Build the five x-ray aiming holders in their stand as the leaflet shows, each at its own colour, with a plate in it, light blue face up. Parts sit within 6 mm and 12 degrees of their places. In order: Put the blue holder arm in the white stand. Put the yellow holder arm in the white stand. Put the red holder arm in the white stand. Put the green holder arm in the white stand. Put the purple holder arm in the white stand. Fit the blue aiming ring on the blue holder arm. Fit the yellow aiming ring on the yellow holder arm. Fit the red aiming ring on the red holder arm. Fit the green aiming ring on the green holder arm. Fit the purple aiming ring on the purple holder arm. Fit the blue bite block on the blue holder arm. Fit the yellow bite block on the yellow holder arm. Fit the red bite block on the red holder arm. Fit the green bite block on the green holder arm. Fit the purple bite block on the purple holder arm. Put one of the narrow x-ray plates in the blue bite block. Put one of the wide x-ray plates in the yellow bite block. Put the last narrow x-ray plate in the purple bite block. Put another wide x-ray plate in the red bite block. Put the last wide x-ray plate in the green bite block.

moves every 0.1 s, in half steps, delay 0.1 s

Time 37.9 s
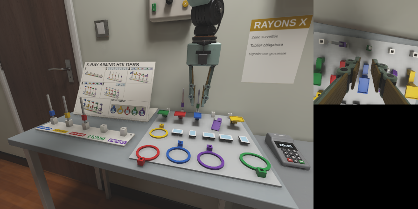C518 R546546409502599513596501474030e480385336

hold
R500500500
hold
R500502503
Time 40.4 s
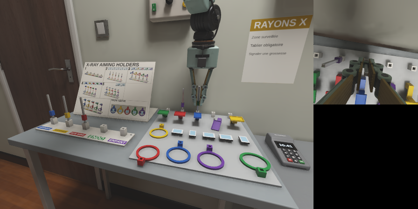C518 R548546417504599514596500473013e480389340

R467462477
R448464462
R432462454
R419464451
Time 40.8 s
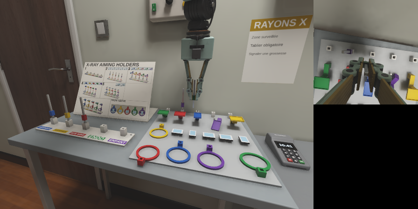C518 R538538410505599515596499473013e471378333

R413468453498502504500
R409476454
R406484457
R404490461495500504500
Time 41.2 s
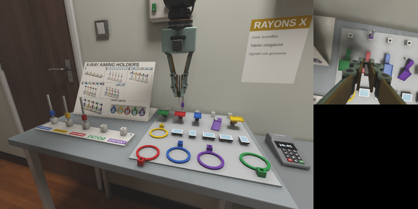C518 R518532400505599516596499472013e457366324

R403496464
R401502468
R401506468498502504500
R400510469
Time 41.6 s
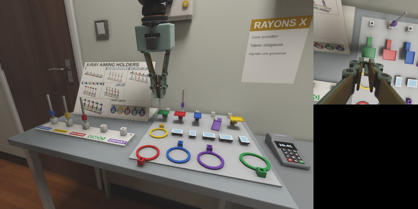C518 R493533391506599515596499471013e445359320

R401512470
R402512472
R400512469
R400514469498500504500
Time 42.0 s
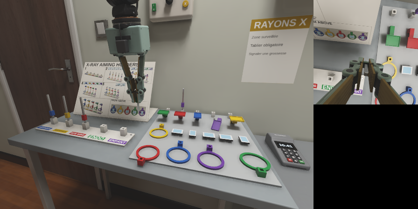C518 R474535386506599514596499471013e434354317

R403518469
R407520471498502504500
R418520473
R433518476
